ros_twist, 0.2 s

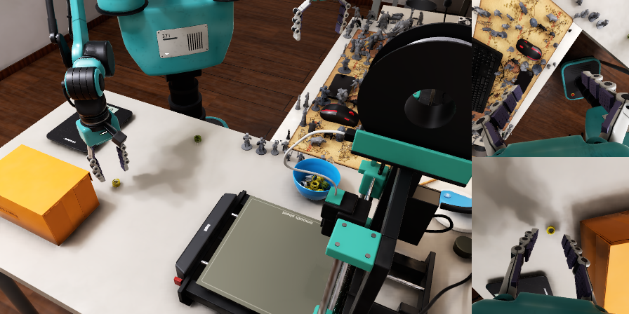R 593 -306 58, 0 0 -100, 34 -94 0, 52. L 472 310 269, 0 0 -100, 0 -100 0, 116. Camera 1365 -226 759, -69 23 -68, 32 95 0

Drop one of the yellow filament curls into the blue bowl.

right_twist: {linear: {x: -0.001, y: -0.001, z: -0.018}, angular: {x: 0.00, y: 0.00, z: 0.00}}
right_gripper: {position: 0.052}
left_twist: {linear: {x: 0.000, y: 0.000, z: 0.000}, angular: {x: 0.00, y: 0.00, z: 0.00}}
left_gripper: {position: 0.116}
